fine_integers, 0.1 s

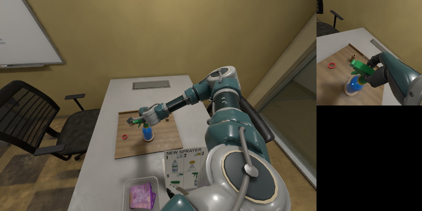R 510 -248 277, 15 4 -99, 93 -35 12, 20, tips 16 31 124, 24 66 125, 6 66 125, -10 43 56, -22 42 51. Base. Head -39 47. Camera 114 -55 872, 53 -43 -73, -63 -78 0
50978,-24757,27692,25360,17550,2263,2041,1551,3052,12353,2422,6611,12526,562,6574,12503,-1000,4327,5555,-2195,4181,5111,0,0,0,-6820,8183

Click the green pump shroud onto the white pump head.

50950,-24723,28361,25385,17568,2205,541,1916,6369,10877,2183,4876,11989,588,4904,11884,-1019,4355,5534,-2158,4178,5111,9,2,-1,-6812,8184
